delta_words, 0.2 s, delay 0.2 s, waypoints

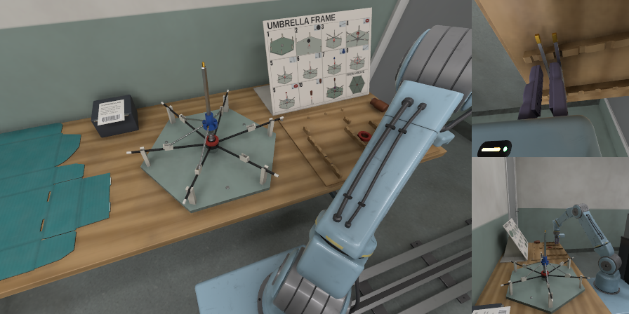R 517 483 491, 0 100 0, -34 0 94, 10. Base. Camera 1267, 0 75 66, 100 0 0

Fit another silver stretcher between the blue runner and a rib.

R down 5 near 2 tipaway 0 close 10 B500499500
